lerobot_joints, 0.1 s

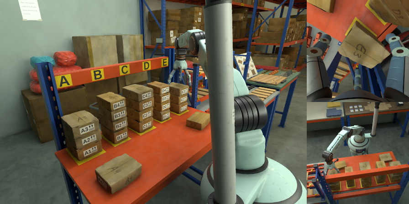R joints 36 43 49 6 80 -43, 519 -369 217, 1 0 -100, 99 11 1, 140, tips 0 -77 147, 69 39 147, -67 38 147. Torso joints 239. Base. Camera -238 573 545, 68 -63 -37, -68 -73 -2
{"j1.pos": 35.8, "j2.pos": 43.0, "j3.pos": 49.1, "j4.pos": 6.0, "j5.pos": 79.7, "j6.pos": -42.9, "grip.pos": 99, "thumb_x.pos": 0.0, "thumb_y.pos": -77.1, "thumb_z.pos": 146.9, "index_x.pos": 69.5, "index_y.pos": 39.4, "index_z.pos": 146.8, "middle_x.pos": -66.9, "middle_y.pos": 38.4, "middle_z.pos": 146.6, "t1.pos": 239.1, "forward.pos": 0.0, "left.pos": 0.0, "turn_left.pos": 0.0}

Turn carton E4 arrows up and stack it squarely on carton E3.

{"j1.pos": 38.1, "j2.pos": 35.1, "j3.pos": 61.6, "j4.pos": 8.4, "j5.pos": 75.2, "j6.pos": -62.1, "grip.pos": 100, "thumb_x.pos": 0.0, "thumb_y.pos": -79.6, "thumb_z.pos": 146.4, "index_x.pos": 69.0, "index_y.pos": 39.9, "index_z.pos": 146.3, "middle_x.pos": -69.5, "middle_y.pos": 40.1, "middle_z.pos": 145.9, "t1.pos": 239.1, "forward.pos": -0.1, "left.pos": -0.1, "turn_left.pos": 0.0}
